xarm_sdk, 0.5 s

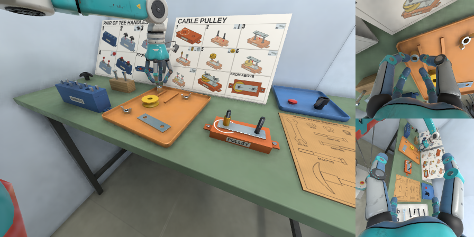R 297 -252 317, 24 88 -40, 97 -24 4, 126, tips 0 -73 123, 72 0 123, 0 72 123, -72 0 123. L 529 407 57, 0 1 -100, 51 -86 -1, 31, tips 0 22 123, 22 0 123, 0 -22 124, -22 0 123. Base. Head 35 34. Camera 149 51 222, 68 48 -56, 57 -82 0
right.set_servo_cartesian([297.3, -252.2, 316.9, 174.0, -66.1, 81.7])
right.set_gripper_position(850)
right.move_thumb(0.0, -72.6, 123.2)
right.move_index(72.4, 0.0, 123.3)
right.move_middle(0.0, 72.4, 123.3)
right.move_ring(-72.4, 0.0, 123.3)
left.set_servo_cartesian([529.2, 407.5, 56.5, -179.5, 0.0, 30.5])
left.set_gripper_position(208)
left.move_thumb(0.0, 22.4, 123.2)
left.move_index(21.9, 0.0, 123.2)
left.move_middle(0.0, -21.9, 123.6)
left.move_ring(-22.1, 0.0, 123.2)
base.move(0.0, 0.0, 0.0)
head.move(35.0, 34.1)

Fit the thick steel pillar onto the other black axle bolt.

right.set_servo_cartesian([297.3, -252.2, 316.9, 173.8, -66.1, 81.8])
left.set_servo_cartesian([529.0, 407.7, 47.5, -179.5, -0.1, 30.4])
left.set_gripper_position(209)
left.move_thumb(0.0, 22.5, 123.2)
left.move_index(21.8, 0.0, 123.2)
left.move_middle(0.0, -22.0, 123.6)
left.move_ring(-22.2, 0.0, 123.2)
